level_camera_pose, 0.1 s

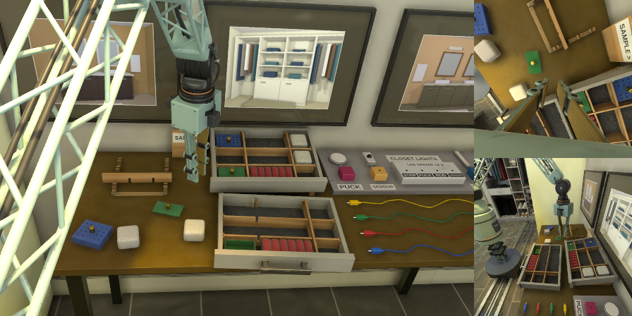R -58 755 975, 2 100 1, 47 -1 88, 26. Camera 1633, 4 58 81, 100 -7 0
R485689494502600501547499588026

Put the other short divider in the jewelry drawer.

R472689498501600501532499595026
